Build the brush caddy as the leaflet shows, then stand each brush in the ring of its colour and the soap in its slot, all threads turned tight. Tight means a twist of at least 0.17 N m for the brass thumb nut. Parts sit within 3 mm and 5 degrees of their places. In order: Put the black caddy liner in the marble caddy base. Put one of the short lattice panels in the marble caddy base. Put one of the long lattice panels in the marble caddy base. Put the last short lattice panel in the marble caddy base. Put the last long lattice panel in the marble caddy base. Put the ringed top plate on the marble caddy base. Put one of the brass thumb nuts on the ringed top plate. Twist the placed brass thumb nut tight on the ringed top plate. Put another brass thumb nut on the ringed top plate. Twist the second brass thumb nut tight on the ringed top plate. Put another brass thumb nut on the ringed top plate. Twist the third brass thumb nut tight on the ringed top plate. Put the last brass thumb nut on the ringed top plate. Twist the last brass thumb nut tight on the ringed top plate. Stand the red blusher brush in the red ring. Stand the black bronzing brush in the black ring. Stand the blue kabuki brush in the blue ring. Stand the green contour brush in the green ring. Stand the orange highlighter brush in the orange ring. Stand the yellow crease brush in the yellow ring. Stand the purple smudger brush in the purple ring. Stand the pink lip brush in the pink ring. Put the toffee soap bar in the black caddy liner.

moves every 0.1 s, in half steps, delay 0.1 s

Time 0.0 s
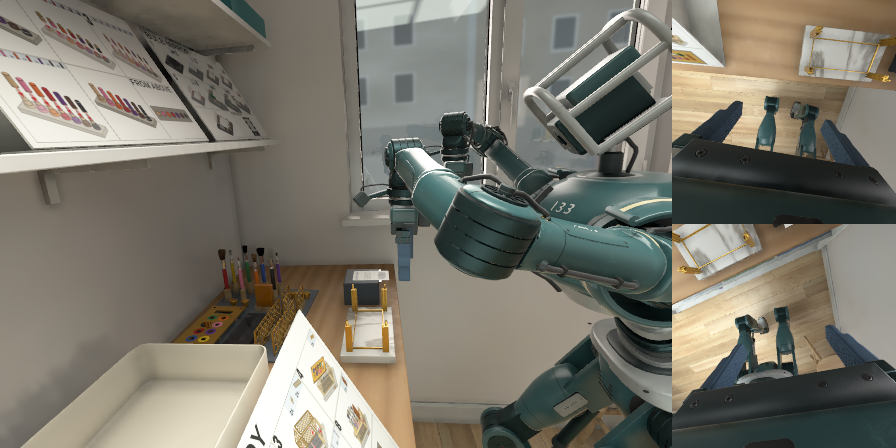C514 R577553479500600500526500597110e622511536 L532566412501600500526500597110e538526339

hold
R500496500 L500496500
R500484500e500484500 L500484500e500484500
R500468500e500468500 L500470500e500468500
R500456500e500458500 L500456500e500458500
R500448500e499456498 L500448500e501454502
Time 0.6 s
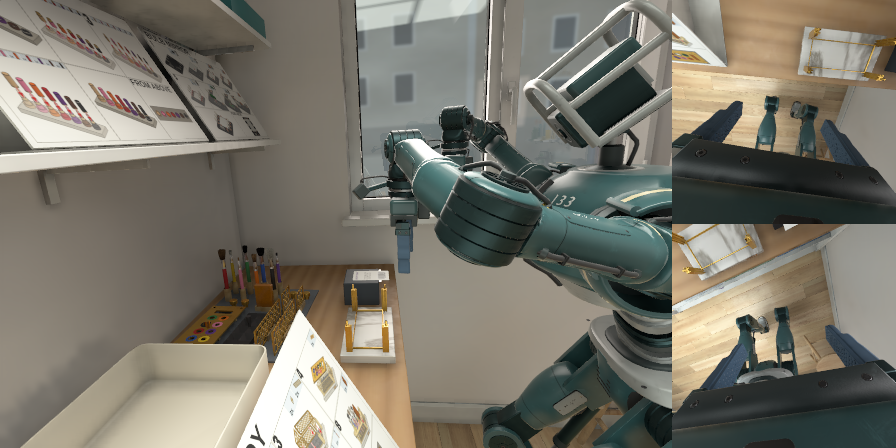C514 R577546479500600500526500597110e622505536 L532560412501600500526500597110e538521339

R500450500e499456498 L500450500e501454502
R500458500e500458500 L500458500e500458500
R500464500e500460500 L500462500e500460500
R500460500e500460500 L500460500e500460500
R500460500e500458500 L500460500e500460500
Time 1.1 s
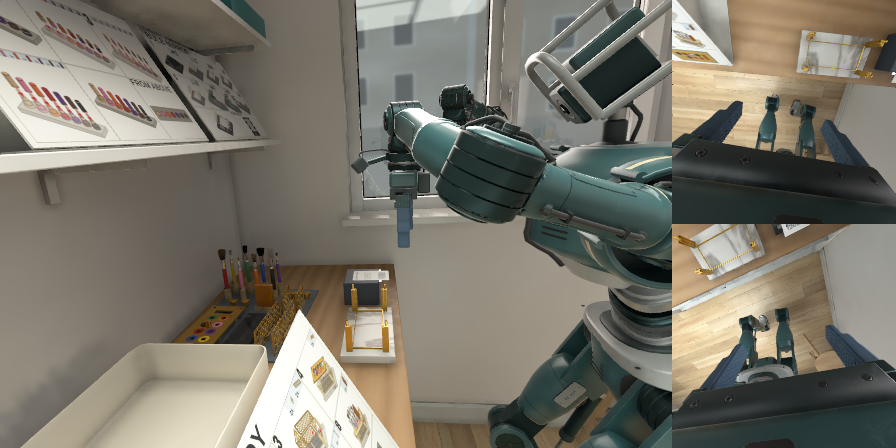C514 R577534479500600500526500597110e622494536 L531548412501600500526500597110e538509339

R500458500e500458500 L500458500e500458500
R500460500e500460500 L500460500e500460500
R500462500e500462500 L500464500e500462500
R500474500e501464502 L500474500e499466498
R500488500e499478503 L500488500
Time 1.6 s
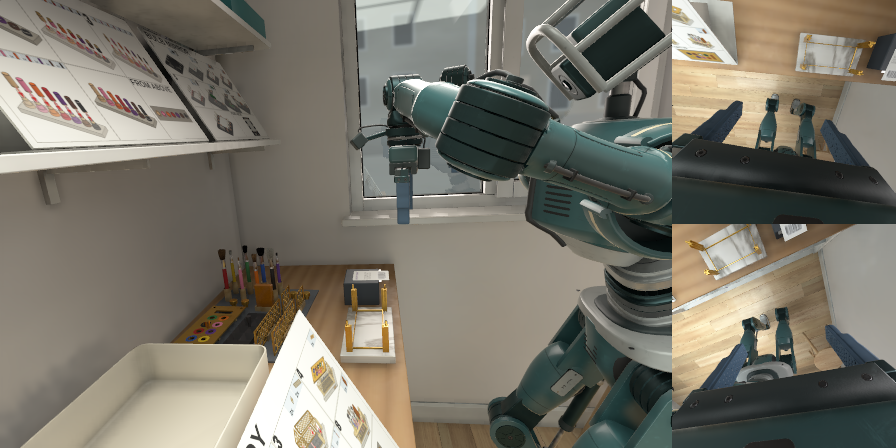C514 R577525479500600500526500597110e622483536 L532538412501600500526500597110e538499339

hold
hold
hold
hold
hold
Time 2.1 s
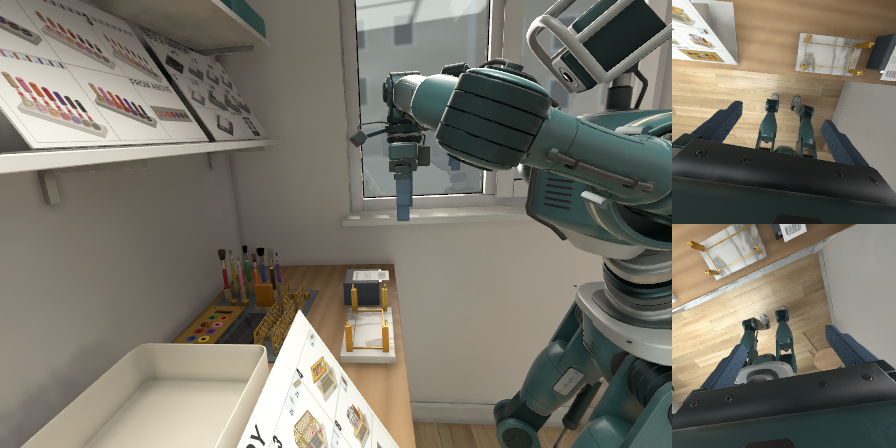C514 R577524479500600500526500597110e622482536 L532538412501600500526500597110e538498339

R500500500 B500498504
B500495510
B499491518
B499487526
B498484533
B498480540
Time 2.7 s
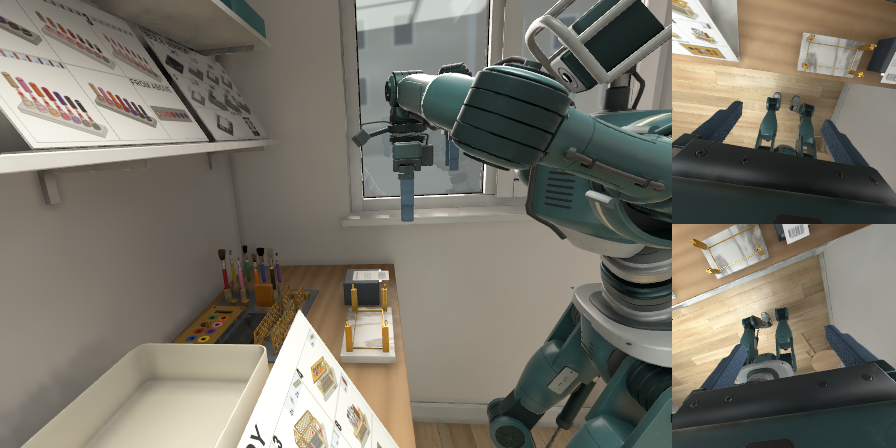C514 R574524479500600500519500598110e614482540 L534538409501600500518500598110e546498337

B498477546
B499474552
B499472557
B499469563
B498466567
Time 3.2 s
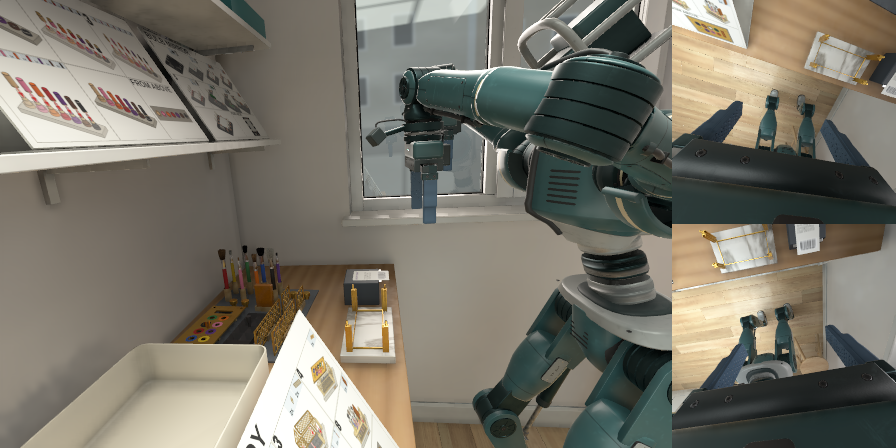C514 R566524479500600500502500600110e593482547 L539538403501600500501500600110e566498334

B498464572
B499463575
B499462578
B499461578
B498460580
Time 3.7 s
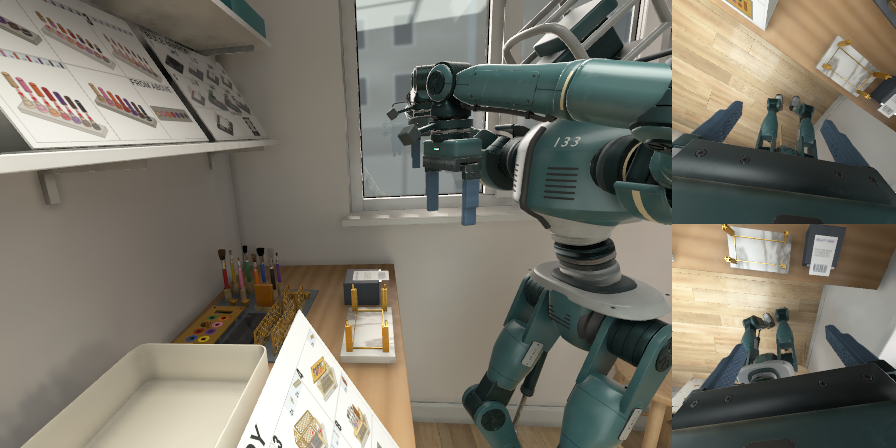C514 R555524477500600500474500597110e562482549 L550538396501600500474500597110e595498337

B498460580
B499460580
B499461579
B499462577
B499464574
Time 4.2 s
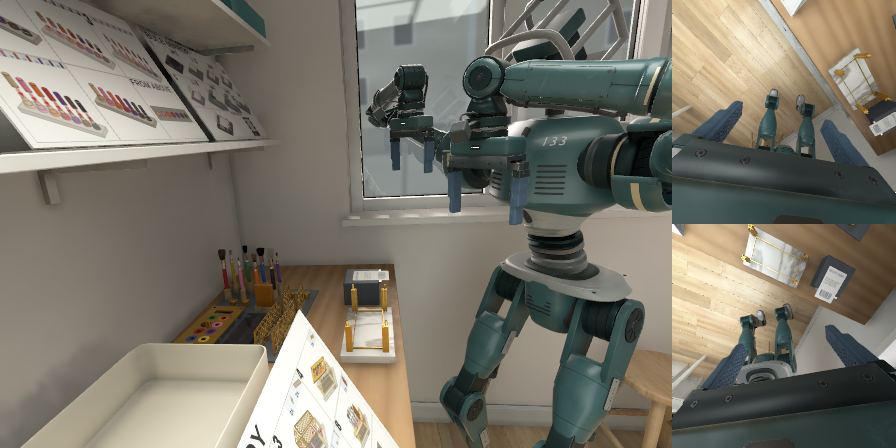C514 R545524472500600500447500585110e531482543 L563538393501600500447500585110e623498349

B499464572
B498466567
B498469563
B498472558
B499474552
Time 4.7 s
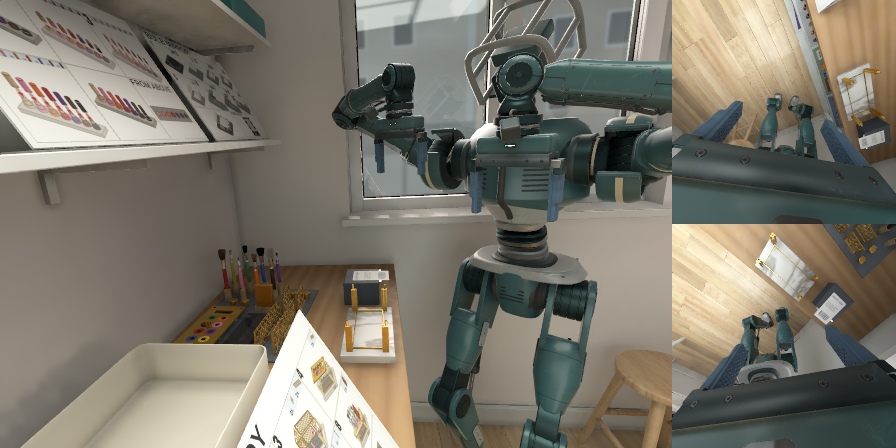C514 R537524465500600500428500569110e506482530 L575538393500600500427500569110e644498365

B499477545
B499481539
B498484532
B499488525
B499491518
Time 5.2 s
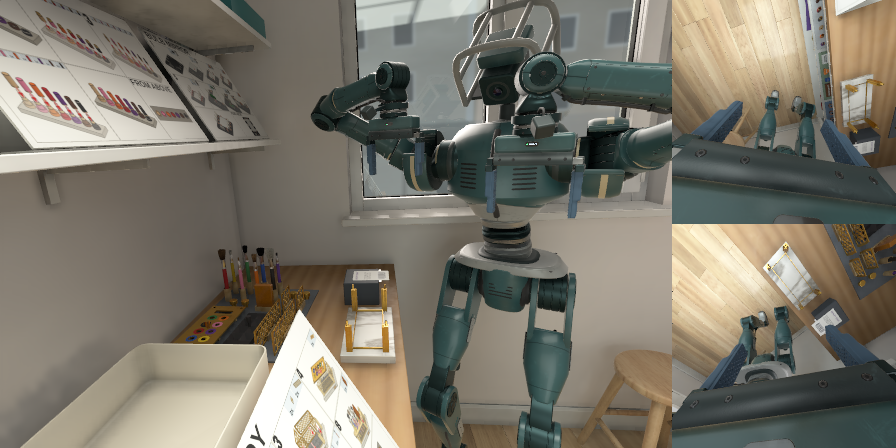C514 R534524459500600500418500557110e494482521 L582538394500600501417500556110e653498376

B500495510
hold
hold
hold
E487503
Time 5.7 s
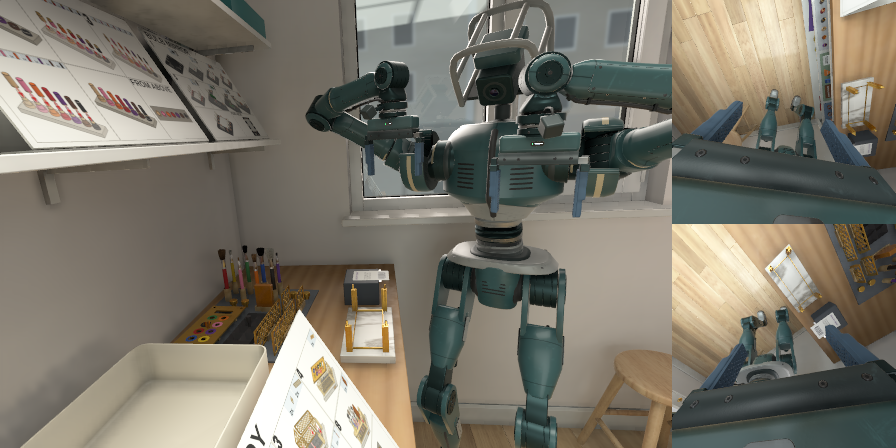C514 R533524458500600500417500555110e493482519 L582538394500600501417500555110e654498377

E460510
E426519
E394527
E372533
E365534
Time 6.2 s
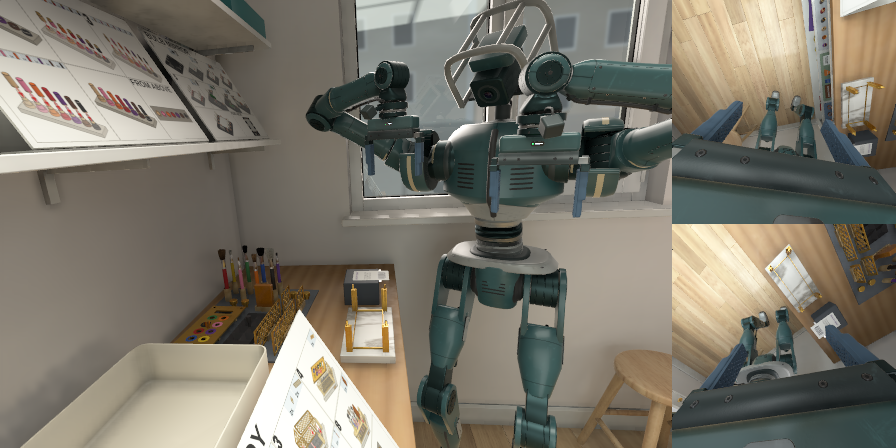C514 R533524458500600500417500555110e493482519 L582538394500600501417500555110e654498377

E375532
E399526
E434517
hold
hold
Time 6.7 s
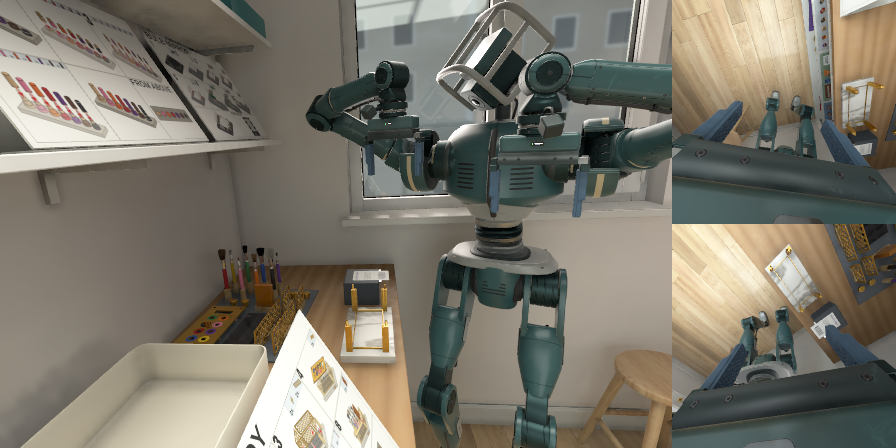C514 R533524458500600500417500555110e493482519 L582538394500600501417500555110e654498377

hold
hold
hold
hold
R498482500
R490464500500504500500
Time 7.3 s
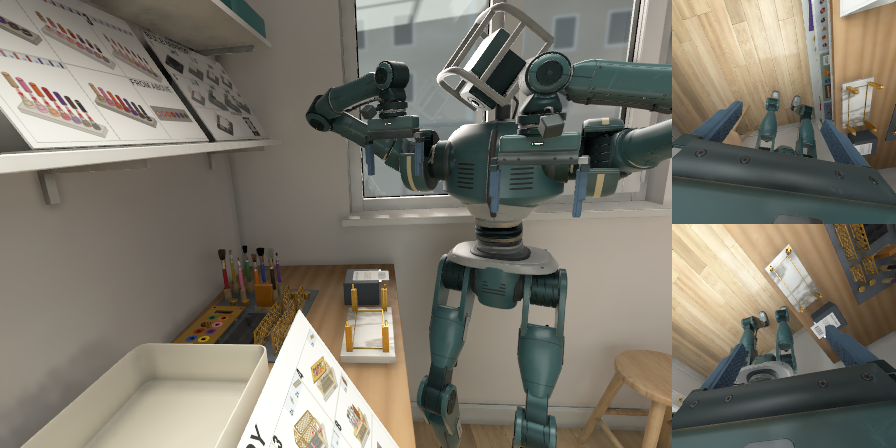C514 R533523458500600500417500555110e493482519 L582538394500600501417500555110e654498377

R472448502500510500500
R448444505500518500496
R422464509500526500500e496512530
R406494509500530500490e490526534
R408532509500530500500e484540534
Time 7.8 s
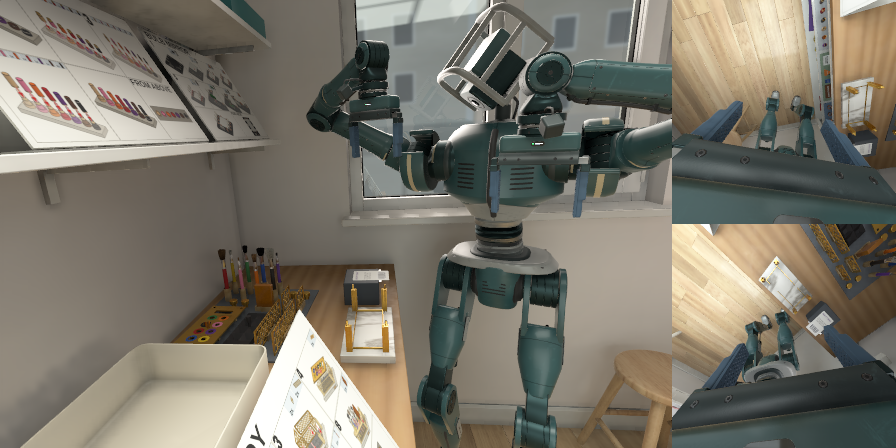C514 R518513460501600500428501570097e492484525 L582538394500600501417500555110e654498377

R416562507500528502490
R426580507500524502500
R432584507500522500491
R432584507500522500500
R430582505500524502491
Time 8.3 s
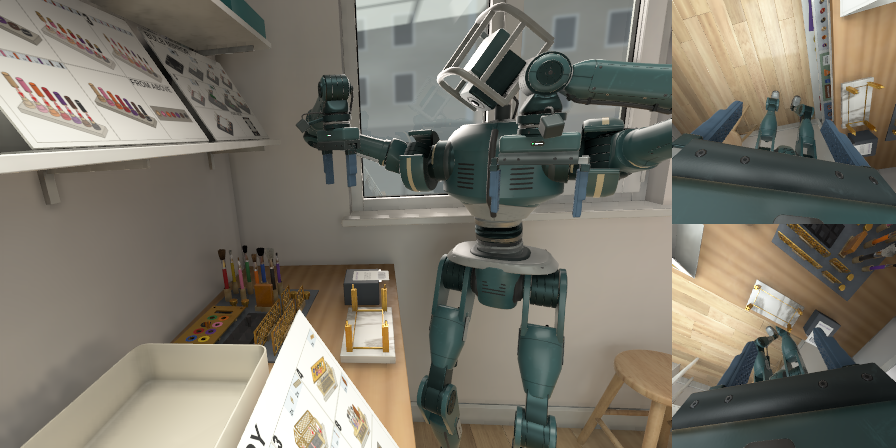C514 R498533462501600500446500584079e488498533 L582538394500600501417500555110e654498377

R430584505500524502500
R432584505500522500491e498530522
R432582507500522500500
R432580507500522502491
R432584507500524502500
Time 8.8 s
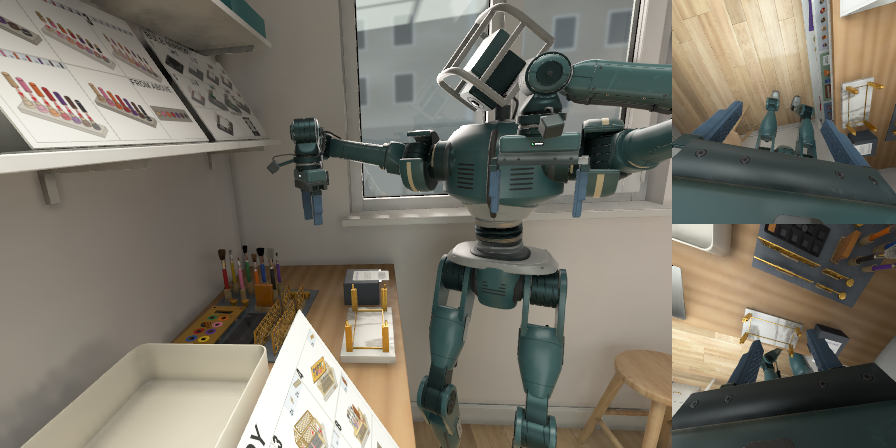C514 R480556464501600501465500594052e487507537 L582538394500600501417500555110e654498377

R432584505498524502491
R430582505498522502500
R430582507500522500492
R432582505500522500500
R432582505500522502500
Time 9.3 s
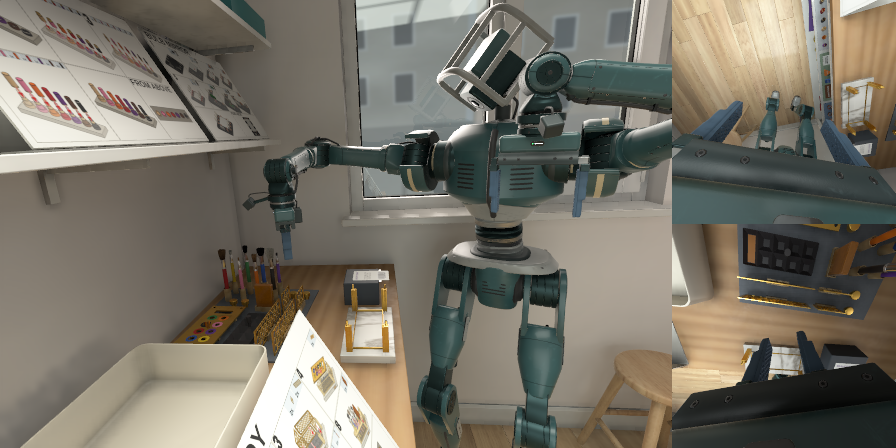C514 R461578466501600501486499599036e485512535 L582538394500600500417500555110e654498377

R432582505498522502500
R432582505498524502500
R432580503500524500500
R432580503500522500500
R436578503498522502500
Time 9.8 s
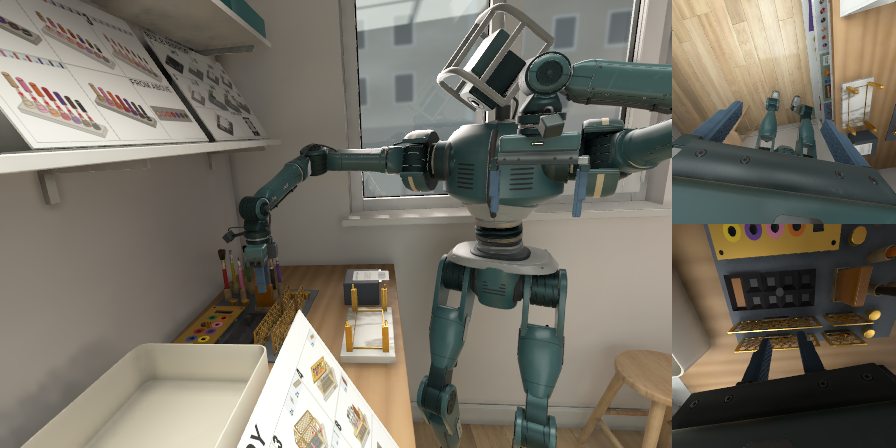C514 R443600468501600501507499600036e483518524 L582538394500600500417500555110e654498377

R440572503498520502500
R452556501498516502500
R470536498498510502500
R486516498
R496504498
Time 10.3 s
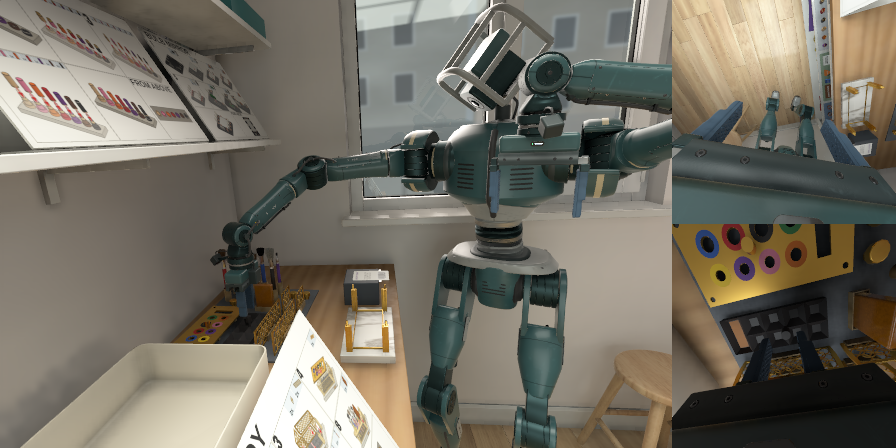C514 R433613469500600500520500598036e482525514 L582538394500600501417500555110e654498377

R500500498500500500500
hold
R502502500
R504512504500500498500
R504522506502502498500
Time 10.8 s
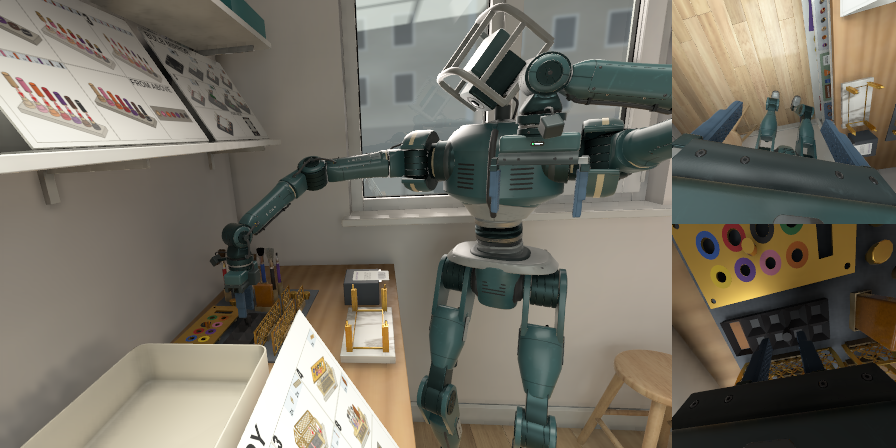C514 R433615470501600501520499598036e482526514 L582538394500600501417500555110e654498377

R502532504
R500534500
R500530500
R502520500
R500510500
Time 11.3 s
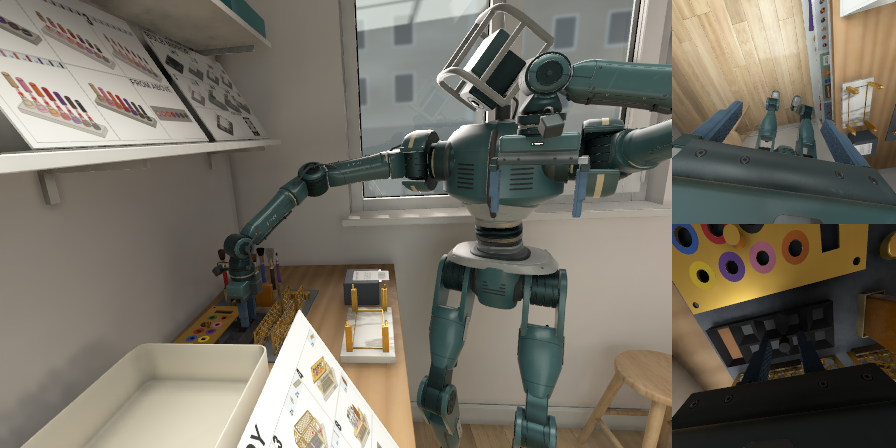C514 R433622470501600501520499598036e483530511 L582538394500600501417500555110e654498377

R500504500
hold
R500500500500500500464
hold
hold
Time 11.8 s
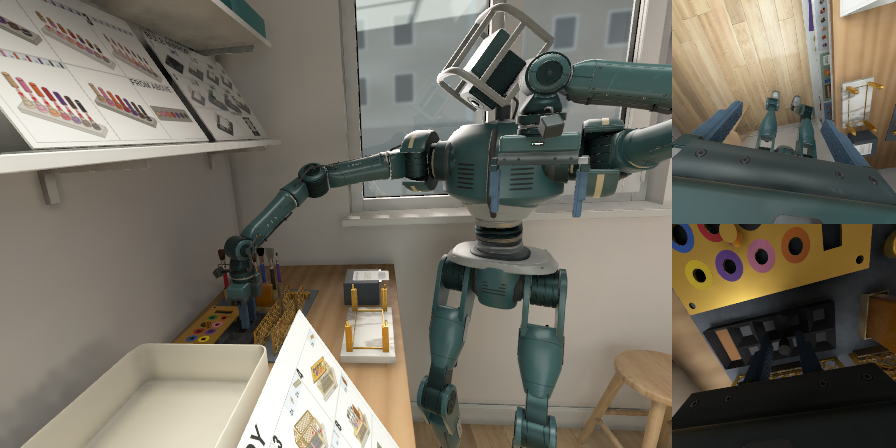C514 R433622470501600501520499598023e483530511 L582538394500600501417500555110e654498377

hold
hold
hold
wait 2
R500482500
R500460500
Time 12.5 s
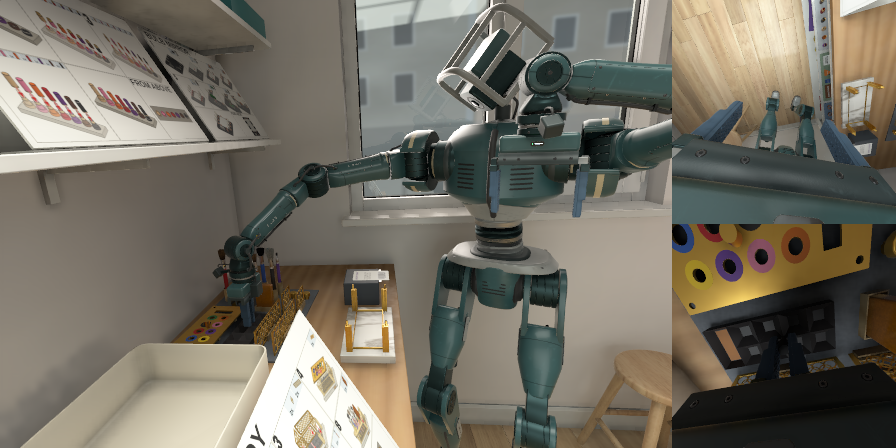C514 R433622470501600501520498598013e483529511 L582538394500600501417500555110e654498377

R500434500e496460522
R504418500500504498500e498452528
R516420498500518498500
R530436496500530500500
R536454492500536500500e502486538
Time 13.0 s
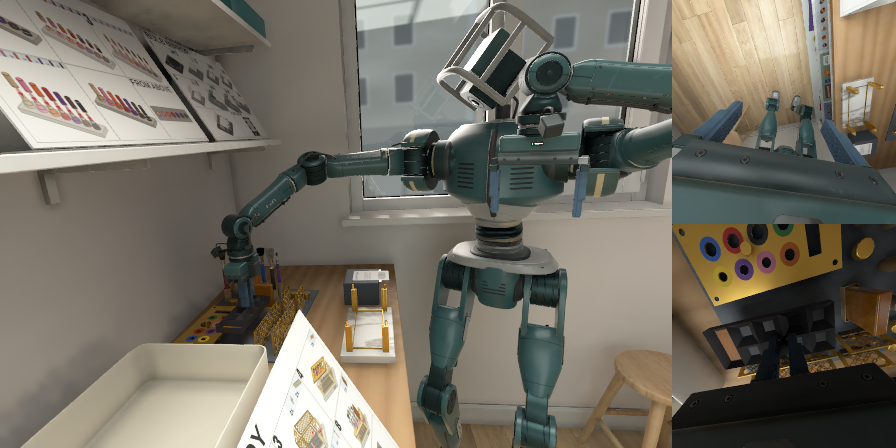C514 R436604469501600501529499596013e482519519 L582538394500600501417500555110e654498377

R536470492500538500500
R536482494500538500500
R536488494500540500500
R536492494500540498500
R534492492500538498500
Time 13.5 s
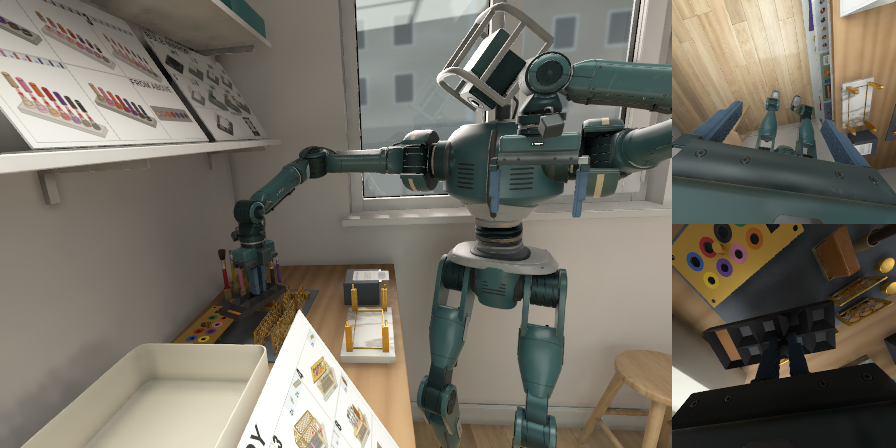C514 R445598467500600501560499580013e483518526 L582538394500600501417500555110e654498377

R536492492500538500500
R536492492500540500500
R536490494500540500500
R536490494500540500500
R536492494500538500500
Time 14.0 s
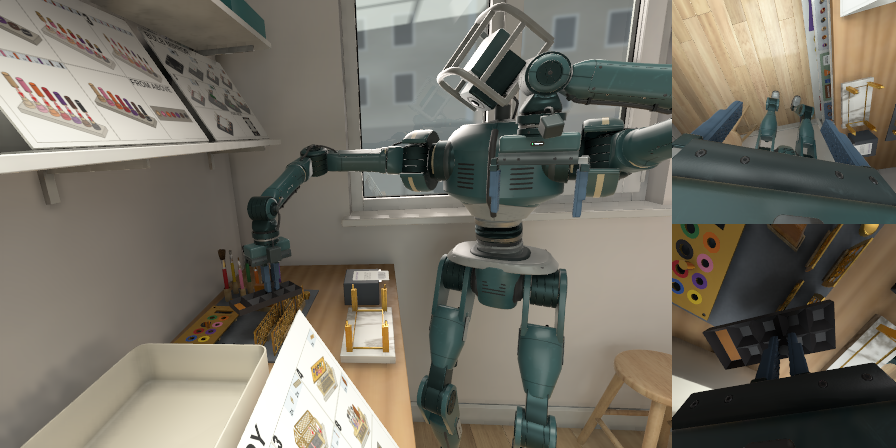C514 R454595465500600501584499554013e484517529 L582538394500600501417500555110e654498377

R536492492500538500500
R536490492500538500500
R536490492500540500500
R536492494500540500500e500494500
R536492494500540498500e500492498
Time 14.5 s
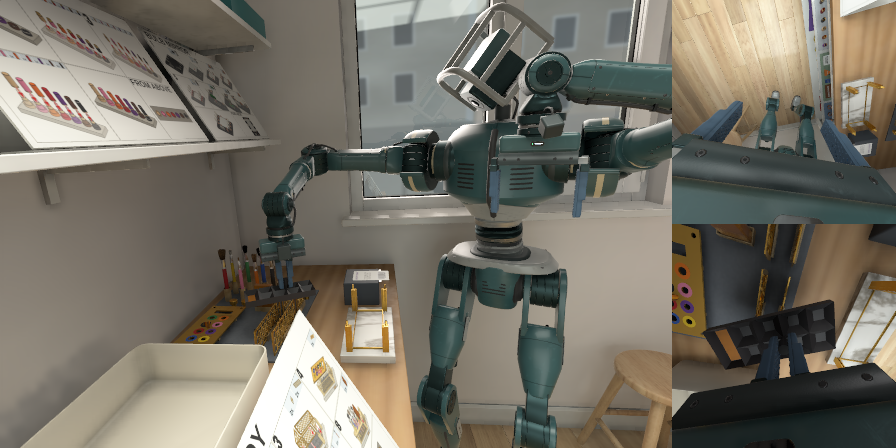C514 R464593463500600501598500521013e484516530 L582538394500600501417500555110e654498377

R536492492500540498500
R536492492500538500500
R536490492500538500500
R534490494500538500500
R534490494500540500500
